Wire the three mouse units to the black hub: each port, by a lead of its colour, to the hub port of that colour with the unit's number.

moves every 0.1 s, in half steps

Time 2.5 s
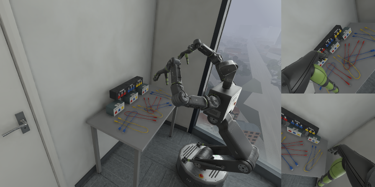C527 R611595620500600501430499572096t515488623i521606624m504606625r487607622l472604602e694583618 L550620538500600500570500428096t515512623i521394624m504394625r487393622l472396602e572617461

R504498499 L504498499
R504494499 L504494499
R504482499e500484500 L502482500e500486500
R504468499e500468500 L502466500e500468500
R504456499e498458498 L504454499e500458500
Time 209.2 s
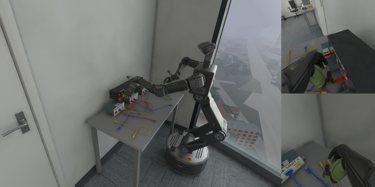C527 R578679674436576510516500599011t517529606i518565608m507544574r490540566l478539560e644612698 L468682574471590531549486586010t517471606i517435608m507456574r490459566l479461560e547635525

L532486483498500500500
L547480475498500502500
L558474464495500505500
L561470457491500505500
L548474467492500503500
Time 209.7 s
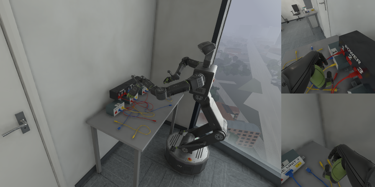C527 R578679674436576510516500599011t517529606i518565608m507544574r490540566l478539560e644612698 L481677567468591527549491587012t517472606i518434608m507456574r490459566l479461560e550635511

L531484479496500501500
L515492490498500500500
L506496497
hold
hold
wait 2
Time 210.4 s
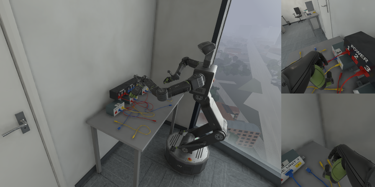C527 R578679674436576510516500599011t517529606i518565608m507544574r490540566l478539560e644612698 L485675564468591525549493587012t517472606i518434608m507456574r490459566l479461560e551635508

hold
L507498491501504504500
L515498480501508506500
L529498460504514512500e521488432
L538498442506520517500
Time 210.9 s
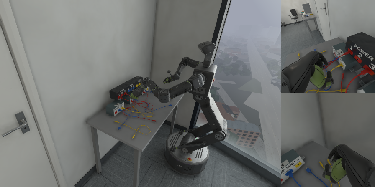C527 R578679674436576510516500599011t517529606i518565608m507544574r490540566l478539560e644612698 L489675558463588529556496583012t517472606i518434608m507456574r490459566l479461560e553634500

L547500429511524519500
L550500426511526519500
L547500431511524519500
L542500440510522517500
L532500457508518511500
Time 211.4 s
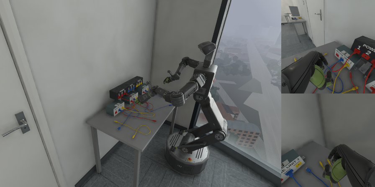C527 R578678674436576510516500599011t517529606i518565608m507544574r490540566l478539560e644612698 L501675541457578545573500568012t517472606i518434608m507456574r490459566l479461560e571623472

L521498475505512505500
L511498490
L504498497
hold
hold
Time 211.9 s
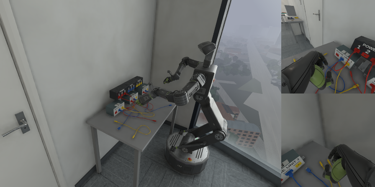C527 R578679674436577510516500599011t517529606i518565608m507544574r490540566l478539560e644612698 L502675539458577548576500565012t517472606i518434608m507456574r490459566l479461560e576619468

B500501500
B501505503
B502512508
B504521514
B506531519
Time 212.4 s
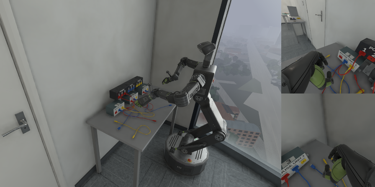C527 R571679667436576508513501599011t517529606i518565608m507544574r490540566l478539560e638612694 L500675530456577546574501568012t517472606i518434608m507456574r490459566l479461560e575619462

B507539524
B507545528
B508550532
B509554534
B509558536
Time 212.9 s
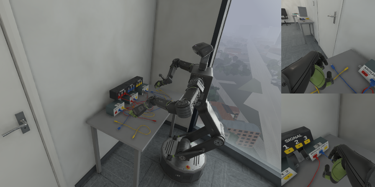C527 R544679634436576501501500600011t517529606i518565608m507544574r490540566l478539560e609612671 L489675490451577541565501576012t517472606i518434608m507456574r490459566l479461560e572619433

B509560538
B509560538
B509559537
B509557536
B509553534
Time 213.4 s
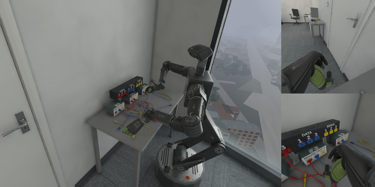C527 R517678590436577492487500599011t517529606i518565608m507544574r490540566l478539560e576612636 L483676439446577534554500584012t517472606i518434608m507456574r490459566l479461560e574619395

B508548531
B507542527
B506535522
B505527517
B504519512
